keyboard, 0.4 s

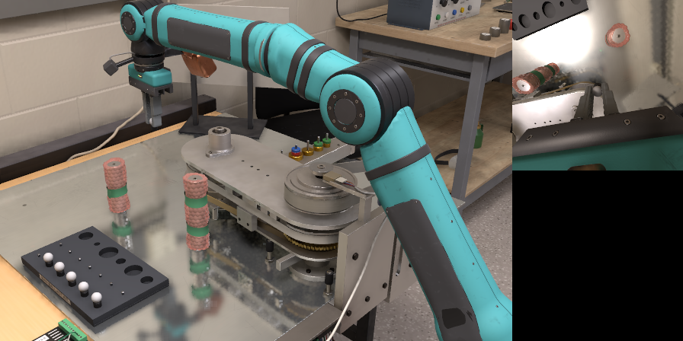R -233 496 1254, 0 100 -1, -64 0 77, 17. Base. Camera 730, 0 45 90, 100 0 0

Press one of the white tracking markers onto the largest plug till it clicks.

> d87 w40 x16
